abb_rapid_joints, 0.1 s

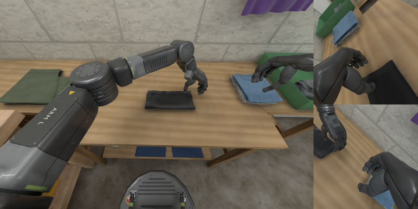R joints 130 87 -105 110 -82 67 -168, 453 -385 968, -4 14 -99, 97 25 0, 35, tips 15 22 124, 21 72 125, 4 72 125, -12 72 121, -28 75 109. L joints 94 -7 -87 53 102 -62 -34, 530 -181 842, 0 7 -100, -1 100 7, 55, tips 15 -12 124, 21 -82 125, 4 -82 125, -13 -83 122, -28 -85 109. Torso joints 195. Base. Head 0 46. Camera 145 -3 1268, 58 0 -81, 0 -100 0
T_ROB_R: MoveAbsJ [129.8,86.8,-105.1,110.1,-82.1,67.0,-168.0], vmax, fine, tool0;
T_ROB_R: g_MoveTo 34.6;
T_ROB_R: Set_thumb [14.9,22.1,124.4];
T_ROB_R: Set_index [21.0,71.5,125.3];
T_ROB_R: Set_middle [4.0,72.0,125.0];
T_ROB_R: Set_ring [-12.5,72.4,121.5];
T_ROB_R: Set_little [-27.7,74.6,109.5];
T_ROB_L: MoveAbsJ [94.1,-6.8,-86.7,53.1,102.2,-62.0,-34.1], vmax, fine, tool0;
T_ROB_L: g_MoveTo 55.3;
T_ROB_L: Set_thumb [14.6,-11.8,124.5];
T_ROB_L: Set_index [21.1,-82.0,125.3];
T_ROB_L: Set_middle [4.0,-82.1,125.5];
T_ROB_L: Set_ring [-12.7,-82.8,121.8];
T_ROB_L: Set_little [-27.7,-85.0,109.3];
Set_torso [194.8];
Set_base [0.0,0.0,0.0];
Set_head [0.0,45.8];

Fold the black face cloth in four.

T_ROB_R: Set_thumb [15.0,22.0,124.4];
T_ROB_R: Set_index [21.0,71.6,125.3];
T_ROB_R: Set_ring [-12.4,72.0,121.4];
T_ROB_R: Set_little [-27.7,74.8,109.4];
T_ROB_L: MoveAbsJ [92.4,-6.7,-87.2,53.2,101.3,-60.8,-34.5], vmax, fine, tool0;
T_ROB_L: g_MoveTo 55.2;
T_ROB_L: Set_thumb [14.7,-11.8,124.5];
T_ROB_L: Set_index [21.1,-82.1,125.3];
T_ROB_L: Set_middle [4.0,-82.2,125.4];
T_ROB_L: Set_ring [-12.6,-83.3,121.8];
T_ROB_L: Set_little [-27.5,-84.6,109.1];
Set_base [-0.1,0.0,0.0];
Set_head [-0.1,45.7];
